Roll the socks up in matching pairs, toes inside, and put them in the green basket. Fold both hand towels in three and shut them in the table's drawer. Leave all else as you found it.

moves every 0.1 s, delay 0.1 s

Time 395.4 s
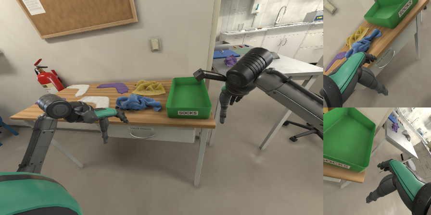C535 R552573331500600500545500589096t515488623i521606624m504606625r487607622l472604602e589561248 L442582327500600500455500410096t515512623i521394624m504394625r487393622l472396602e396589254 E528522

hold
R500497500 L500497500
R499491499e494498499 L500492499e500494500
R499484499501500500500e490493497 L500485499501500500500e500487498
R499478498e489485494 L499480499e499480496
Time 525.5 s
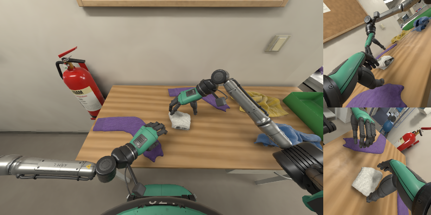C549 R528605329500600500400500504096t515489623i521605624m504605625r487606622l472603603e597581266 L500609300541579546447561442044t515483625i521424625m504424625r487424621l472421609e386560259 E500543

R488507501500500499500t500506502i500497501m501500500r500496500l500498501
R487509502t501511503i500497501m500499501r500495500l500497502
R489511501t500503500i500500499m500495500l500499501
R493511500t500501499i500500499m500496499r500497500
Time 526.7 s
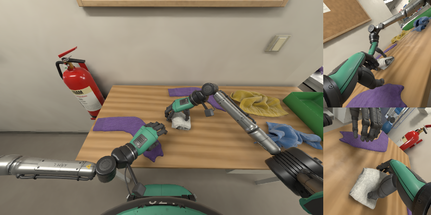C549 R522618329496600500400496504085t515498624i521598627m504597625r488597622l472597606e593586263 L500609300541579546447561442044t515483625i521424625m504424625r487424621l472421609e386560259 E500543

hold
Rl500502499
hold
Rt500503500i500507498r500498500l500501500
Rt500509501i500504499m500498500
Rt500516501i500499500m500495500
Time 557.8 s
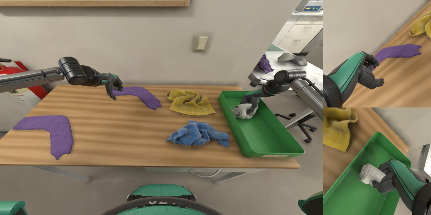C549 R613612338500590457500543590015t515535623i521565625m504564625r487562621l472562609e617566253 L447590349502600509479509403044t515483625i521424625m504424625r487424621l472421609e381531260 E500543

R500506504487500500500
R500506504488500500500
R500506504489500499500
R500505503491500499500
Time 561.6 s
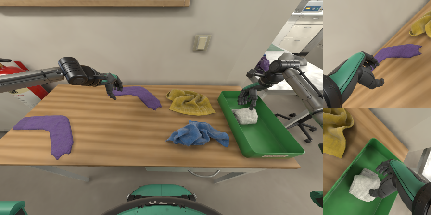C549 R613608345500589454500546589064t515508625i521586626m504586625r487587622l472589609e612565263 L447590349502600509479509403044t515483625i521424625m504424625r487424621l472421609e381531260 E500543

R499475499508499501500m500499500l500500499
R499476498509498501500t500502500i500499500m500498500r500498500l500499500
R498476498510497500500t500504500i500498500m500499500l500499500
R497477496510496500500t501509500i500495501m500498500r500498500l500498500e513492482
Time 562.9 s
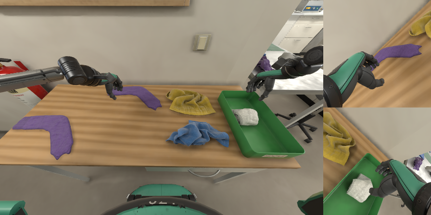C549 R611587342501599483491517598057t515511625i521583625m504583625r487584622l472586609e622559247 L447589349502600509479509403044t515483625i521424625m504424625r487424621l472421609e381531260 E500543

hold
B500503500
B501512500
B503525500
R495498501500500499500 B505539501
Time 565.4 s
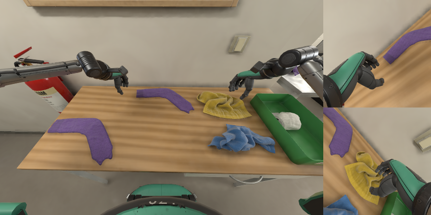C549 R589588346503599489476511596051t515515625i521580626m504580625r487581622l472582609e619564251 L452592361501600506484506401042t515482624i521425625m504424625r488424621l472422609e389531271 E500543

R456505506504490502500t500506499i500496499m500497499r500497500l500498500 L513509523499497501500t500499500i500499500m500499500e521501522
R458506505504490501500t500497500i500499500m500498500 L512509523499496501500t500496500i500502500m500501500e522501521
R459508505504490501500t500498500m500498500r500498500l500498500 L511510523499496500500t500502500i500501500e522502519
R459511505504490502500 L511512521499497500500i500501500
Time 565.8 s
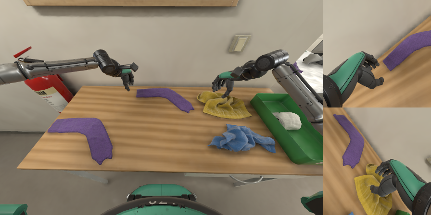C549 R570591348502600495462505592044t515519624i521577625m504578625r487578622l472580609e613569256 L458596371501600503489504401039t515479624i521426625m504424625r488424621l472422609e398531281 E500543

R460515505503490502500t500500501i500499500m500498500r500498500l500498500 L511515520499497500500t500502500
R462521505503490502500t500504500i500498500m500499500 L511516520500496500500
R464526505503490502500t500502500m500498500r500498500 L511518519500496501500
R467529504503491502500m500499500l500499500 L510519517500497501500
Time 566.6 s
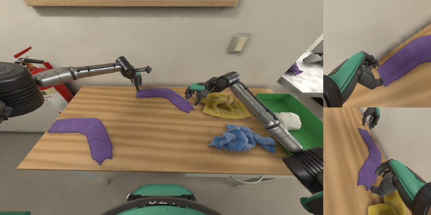C549 R542609353498600504439496579041t515519624i521575625m504575625r487575622l472578609e601580262 L466610386501600500498500400040t515481624i521426625m504425625r488424621l472422609e418539293 E500543

hold
hold
hold
R500504499 L500503500
R499508498 L501507500501499500500
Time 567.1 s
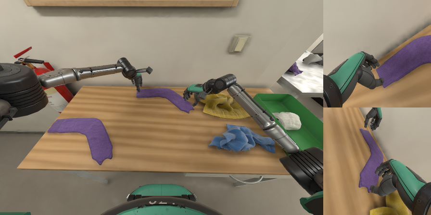C549 R541610353497600504438495578041t515519624i521575625m504574625r487575622l472578609e600581262 L466611387500600500499500400040t515481624i521426625m504425625r488424621l472422609e419540294 E500543

R498512497 L502511500501498500500
R498513497 L502513500501498500500
R499515497 L501514500501498501500e506504502
R499515497 L501514499501497501500e506503502
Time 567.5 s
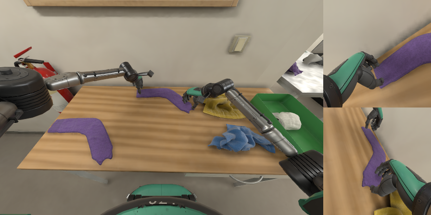C549 R540616352497600504438495578041t515519624i521575625m504574625r487575622l472578609e600583260 L467616387500600501502501400040t515481624i521426625m504425625r488424621l472422609e420543294 E500543

R498511498 L501511499
R499507498 L501507500
L500503500
R500501500
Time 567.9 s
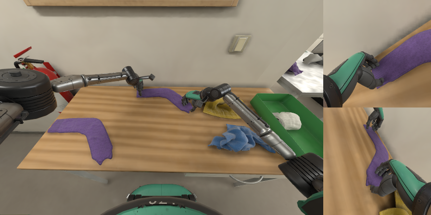C549 R540620351497600504438495578041t515519624i521575625m504574625r487575622l472578609e599584259 L468620387500600502504502400040t515481624i521426625m504425625r488424621l472422609e422544294 E500543

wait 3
R500500499 L500501500
R500502499 L500502500
R500503500 L500503500
R500503500 L500503500
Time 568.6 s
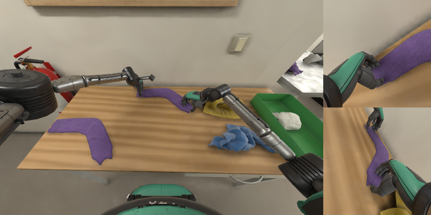C549 R540621351497600504438495578041t515519624i521575625m504574625r487575622l472578609e599584259 L468621387500600502504502400040t515481624i521426625m504425625r488424621l472422609e423544295 E500543

R500503500 L500504499
hold
R500504501
Li500499500
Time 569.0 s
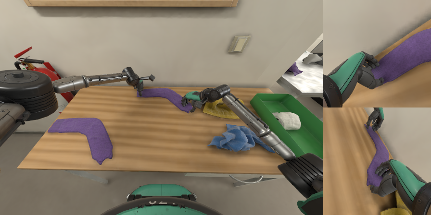C549 R540621351497600504438495578041t515519624i521575625m504574625r487575622l472578609e599584259 L468621387500600502504502400040t515480624i521426625m504425625r488424621l472422609e423545295 E500543

Lt501501501
R500503500t500503500i500498500m500498500r500498500l500498500 Lt500499500i500502500m500502500r500502500l500503500
R500503501t500505500i500497500m500499500r500494500l500494500 Lt501493499i500503500r500506500l500506500
Rt501513498i500493499m500497499r500494500l500494500 Lt502484497i500508499m500504499
R499504502t501522495i500489498m500495499r500495500l500495500 Lt503475493i500513497m500506498r500504500l500504500
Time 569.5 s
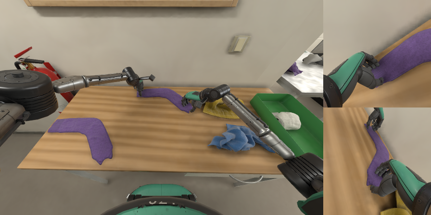C549 R539621351497600504438495578040t515519624i521573625m504573625r487573622l472575609e599584260 L468621387500600502504502400037t515479624i521427625m504426625r488427622l472425609e423545295 E500543

R498503502t502522494i500489497m500493498r500497500l501497500 L499503501t502476493i500514497m500508499r500503500l500503500
R498502502t502519494i500489497m500492499r500496500l501496500 Li500510498m500507499r500504500l500504500
Rt501513496i499491498m500493499r500495500l500495500 L500502499i500507499m500506500r500505500l500505500
R499501501t500507498m500495500r500495500l500495500 L500503499t500497500i500505499r500505500l501505500
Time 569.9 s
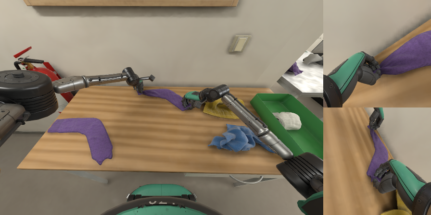C549 R539622352497600504438495578005t517543619i521561623m504566623r487567622l473569609e598585259 L467621387500600502504502400002t517454618i521439623m504435623r488432621l472430609e423545294 E500543

R498502502i500494499m500496500r500496500l500496500 Lt500498500m500503500r500505500l501505500
R498503502t500503499i500494499r500496500l500496500 Lt499500501i499504500r500504500l500504500
R499503502m500497500r500496500l500496500 L500504499t500498500i499505499m500503500r500503500l500503500
R499503502t500504499 Lt500497499i500506499r500502500l500502500
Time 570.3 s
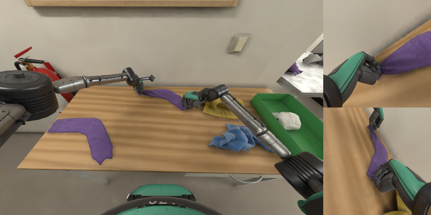C549 R538622353497600505438494578000t517545619i521559623m504560623r487561622l472563609e598585260 L467621387500600502504502400002t517455619i521440624m504438624r488439621l473437609e423545295 E500543

R499504502t500507498i500493498m500497500r500498500l500498500 Lt500493498i500507498m500504500r500502500l500502500
R498504502t501509497i500492498r500498500l500498500 Lt501489496i500510497m500505499
Rt501512495i500491497m500497499 Lt501487495i499511497r500502500l500502500
R499504502t501514494i499489497m500496499r500498500l500498500 Lt501486494i499512496m500506498r500502500l500502500
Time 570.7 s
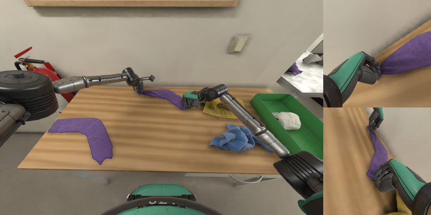C549 R538622353497600505438494578000t516544620i521558624m504558623r487558622l472560609e597585261 L468621387500600503504503400000t517455620i521440624m504440624r488441621l472439609e423545295 E500543

R499504502 Li500513496r500502500l500502500
Rt502515494i499488496m500497499 Lt501485493i500514495m501506498r500502500l500502500
R499503501t502516493i500487496m500497499r500498500l500498500 Lm501507498
Rm500496499 Lt501484493
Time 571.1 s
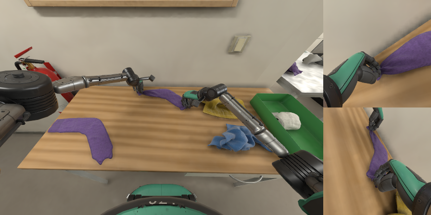C549 R538621354497600505438494578000t516544620i520558624m504556623r487556622l472558609e597585262 L468621387500600503504503400000t517455621i521440625m504440624r488444621l472442609e423545295 E500543

Rt502517493i500486495r500498500l500498500 Li499514495r500501500l500501500
R500504500m501496499r500498500 Li499515495
Rt502518492i499486494m501496498l500498500 Lt501483492m500507497r500501500
Ri498485494m500495498r500498500 L499504500r500501500l500501500
R499504500m500495498 Lr500501500
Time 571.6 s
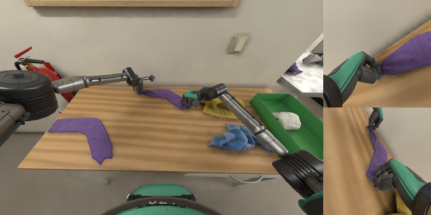C549 R538621354497600505438494578000t517545621i522558625m504555624r487553622l472555609e597585262 L468621387500600503504503400000t517455621i520441625m504441625r488445621l472443609e423545295 E500543

Li500516494m501507497r500501500
hold
Ri500484494
Lm500508497
R500503500 L500503500
R499496500t502518491m500495498 L500497499l500501500
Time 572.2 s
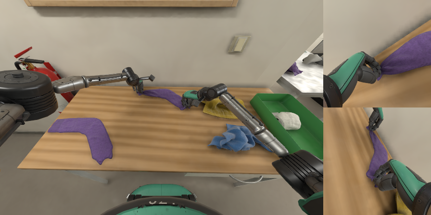C549 R537621354497600505438494578000t516545621i521558625m504555624r487552622l472554609e597585262 L467621387500600503504503400000t517455621i521441625m504441625r488446621l472444609e423545295 E500543

R498488500 L500490499t501482492r500501500
R498477499l500499500 L500479498
R499471496m501495498 L500472495t501481491
R500469494t502519491r500499500 L501471492i499517494
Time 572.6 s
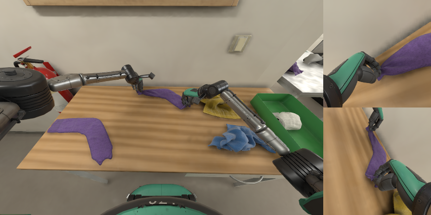C549 R537616353497600504438495578000t516545621i521558625m504554624r487552622l472554609e597584262 L467616386500600502504502400000t517455621i521441626m504442625r488447622l472445609e421542294 E500543

R502471492 L503473490m501508497e490482496
R505474489 L506474488r500501500l501501500
R507474486 L508474486
R509475483 L511475483m500508496
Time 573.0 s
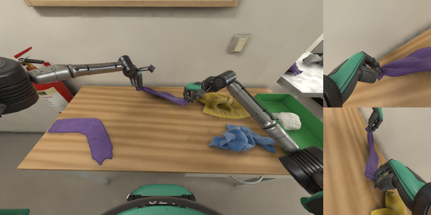C549 R538604350497600505438495578000t516545621i521558625m504554624r487551622l472553609e600581262 L469605382500600502504502400000t518455622i523441626m505442626r488448622l472445609e416536293 E500543

R512476480 L512476481t501480490
R513479479 L513479480
R513482480499500501500 L513482480499499500500m500508496
R511487484 L511486484
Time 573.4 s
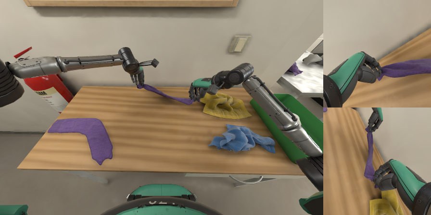C549 R543594342497600505438495578000t516545621i521558625m504554624r487551622l472553609e607577258 L474594374500600503504503400000t518455622i523441626m504442625r488448621l473446609e413531291 E500543

R508491488 L508491488i497517493
R504496494 L504496494
R501498498
L500500500
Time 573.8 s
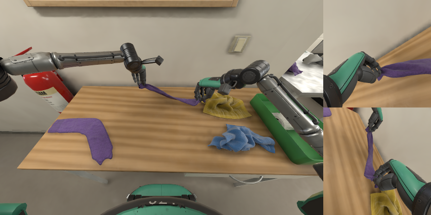C549 R546590336496600504438494578000t516545621i521558625m504554624r487551622l472553609e611575254 L477590369499600502505502400000t517455622i520441626m504443625r488448621l473446609e412529290 E500543

hold
hold
R500500500
hold
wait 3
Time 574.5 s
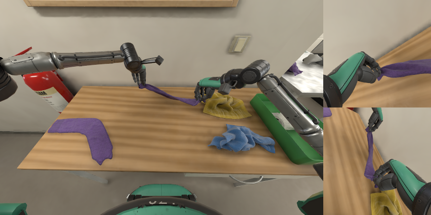C549 R546590336496600504438495578000t516545621i521558625m504554624r487551622l472553609e611575254 L477590369500600502505502400000t516455622i520441626m504443625r488448621l473446609e412529290 E500543

hold
B499504500
B498511500
B497519500
B496527499
B495533499
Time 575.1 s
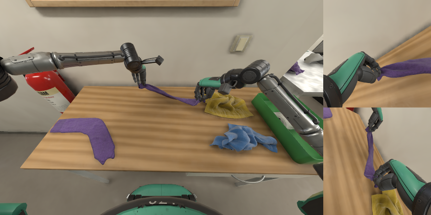C549 R546590336496600504438495578000t516545621i521558625m504554624r487551622l472553609e610575254 L477590369499600502505502400000t516455622i520441626m504443625r488448621l473446609e411529290 E500543

B494539499
B494544500
B493549499
B492553499
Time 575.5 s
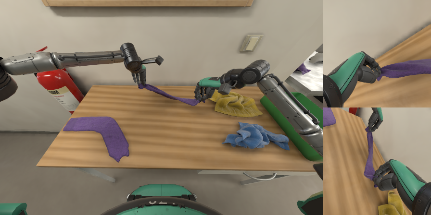C549 R546590336496600504438495578000t516545621i521558625m504554624r487551622l472553609e610575254 L477590369499600502505502400000t516455622i520441626m504443625r488448621l473446609e412529290 E500543

B491556499
B491558500
B491559499
B491559499
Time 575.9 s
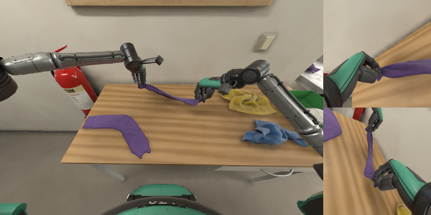C549 R546590336496600504438495578000t516545621i521558625m504554624r487551622l472553609e611575254 L477590369499600502505502400000t516455622i520441626m504443625r488448621l473446609e412529290 E500543

B492558499
B492556499
B492553499
B492549499
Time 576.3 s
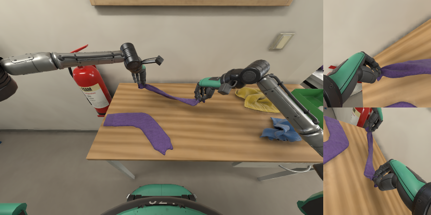C549 R546590336497600504438495578000t516545621i521558625m504554624r487551622l472553609e611575254 L477590369500600502505502400000t516455622i520441626m504443625r488448621l473446609e412529290 E500543

B493545500
B494539500
B495533499
B496527499
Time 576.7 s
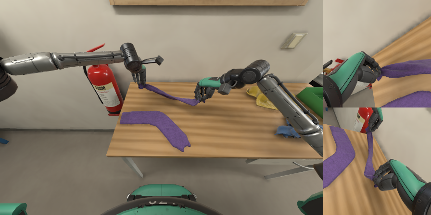C549 R546590336497600504438495578000t516545621i521558625m504554624r487551622l472553609e612575255 L477590369500600502505502400000t516455622i520441626m504443625r488448621l473446609e413529291 E500543

B497520500
B498512500
hold
hold
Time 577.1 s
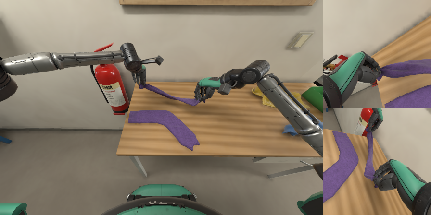C549 R547590336497600504438495578000t516545621i521558625m504554624r487551622l472553609e612575255 L477590369500600502505502400000t516455622i520441626m504443625r488448621l473446609e413529290 E500543

hold
hold
hold
hold
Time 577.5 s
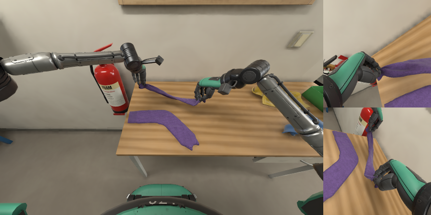C549 R546590336496600504438495578000t516545621i521558625m504554624r487551622l472553609e611575254 L477590369499600502505502400000t516455622i520441626m504443625r488448621l473446609e412529290 E500543

hold
hold
hold
hold
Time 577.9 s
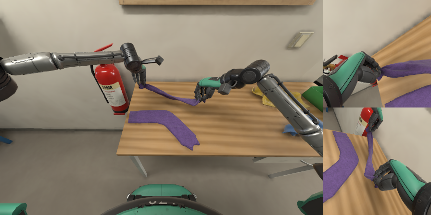C549 R546590336496600504438495578000t516545621i521558625m504554624r487551622l472553609e611575254 L477590369500600502505502400000t516455622i520441626m504443625r488448621l473446609e412529290 E500543

hold
R502499500 L502500500 B500502500
R504500500 L504500500 B500504500
R506500500 L506499500 B500506500
R507499499 L507499500 B500507500
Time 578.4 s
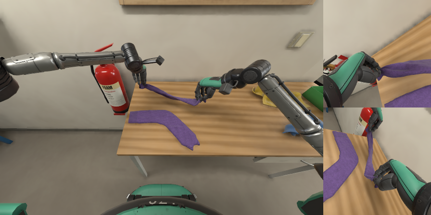C549 R547590336496600504438495578000t516545621i521558625m504554624r487551622l472553609e611574254 L478590369499600502505502400000t516455622i520441626m504443625r488448621l473446609e412529291 E500543

R509499499 L509499500 B500510500
R511500500 L511500500 B500511500
R512500500 L512500500 B500513500
R514499500 L513500499 B500514501
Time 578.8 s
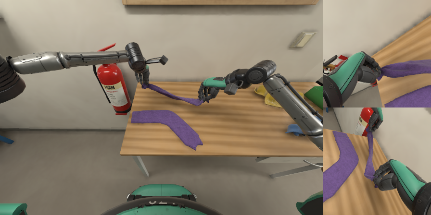C549 R551590336496600504438495578000t516545621i521558625m504554624r487551622l472553609e613573252 L482590369499600502505502400000t516455622i520441626m504443625r488448621l473446609e415529292 E500543

R515499500 L514499500 B500515501
R515500499 L515499500 B500515500
R516500499 L516500500 B500516500
R516500500 L516500499 B500516500
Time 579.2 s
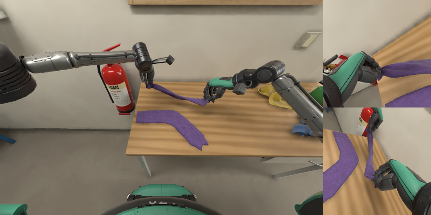C549 R558590336496600504438495578000t516545621i521558625m504554624r487551622l472553609e616571249 L488590369500600502505502400000t516455622i520441626m504443625r488448621l473446609e420530294 E500543

R516499500 L515500500e513497504 B500516500
R515499499 L515499500 B500515500
R514499500 L515499500 B500514501
R513500500 L513500500 B500513501
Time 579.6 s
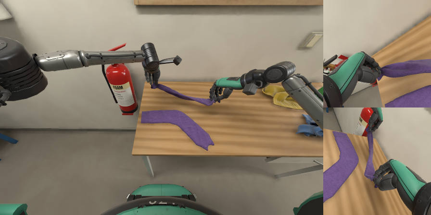C549 R564590336496600504438495578000t516545621i521558625m504554624r487551622l472553609e618569246 L495590369500600501505501400000t516455622i520441626m504443625r488448621l473446609e426529296 E500543

R512500500 L512500500 B500512500
R510500500 L511499500 B500511500
R509500500 L509499499 B500509500
R507500499 L506500499 B500507500
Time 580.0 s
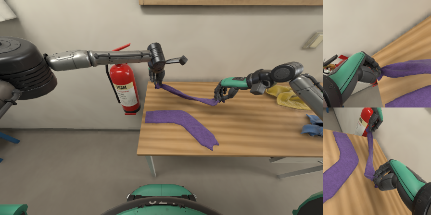C549 R569590336496600504438495578000t516545621i521558625m504554624r487551622l472553609e620568244 L500590369500600501505501400000t516455622i520441626m504443625r488448621l473446609e430530297 E500543

R505499499 L505500500 B500505500
hold
R501500500
R501500500
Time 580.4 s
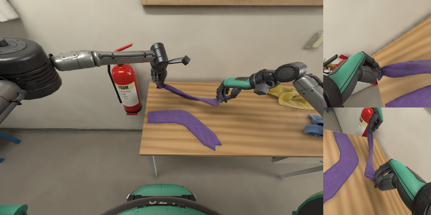C549 R571590336496600504438495578000t516545621i521558625m504554624r487551622l472553609e620567243 L503590369500600501505501400000t516455622i520441626m504443625r488448621l473446609e432530298 E500543

hold
hold
hold
hold
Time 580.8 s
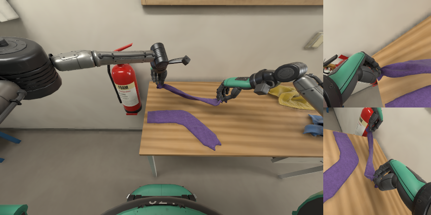C549 R571590336496600504438495578000t516545621i521558625m504554624r487551622l472553609e620567243 L502590369500600501505501400000t516455622i520441626m504443625r488448621l473446609e432530298 E500543

R500503497 L501503498
R500507493 L501507496
R500512489 L501511493
R500514487500501500500 L501513492
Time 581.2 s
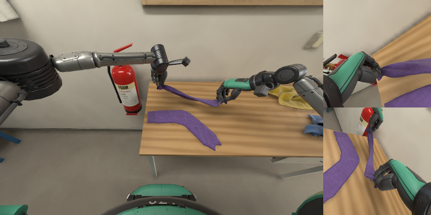C549 R571591335496600504438495578000t516545621i521558625m504554624r487551622l472553609e621567241 L503592368500600501505501400000t516455622i520441626m504443625r488448621l473446609e432531297 E500543

R500514486 L501514491
R499513486 L501514490
R499513487 L500514490
R500514486500501499500 L500513489
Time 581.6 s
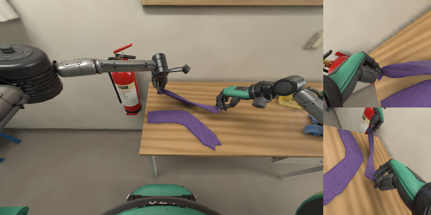C549 R571597329496600504439495579000t516545621i521558625m504554624r487551622l472553609e622566234 L503598365500600502505502400000t516455622i520441626m504443625r488448621l473446609e431533297 E500543

R500513486 L500512489
R499512486 L500512488
R498512486 L498512487e496501499
R496512485 L496511487
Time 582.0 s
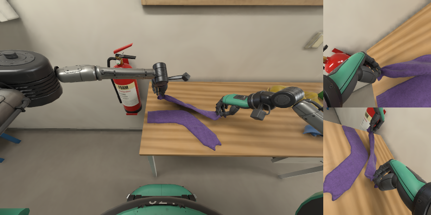C549 R571603323497600504440495579000t516545621i521558625m504554624r487551622l472553609e623567228 L503603360500600502505502400000t516455622i520441626m504443625r488448621l473446609e429536297 E500543

R494511485 L494510486
R492511485 L492511485
R491510486 L491510485
R490510485 L490510485
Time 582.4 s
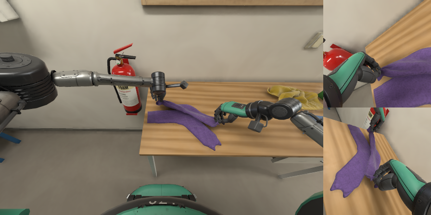C549 R569608317497600504440495580000t516545621i521558625m504554624r487551622l472553609e622569222 L501608354500600502505502400000t516455622i520441626m504443625r488448621l473446609e426537296 E500543

R490509485 L490510484499500500500
R491509485 L491510484
R491509485 L492509485
R491509484 L492509485500501500500e492500497
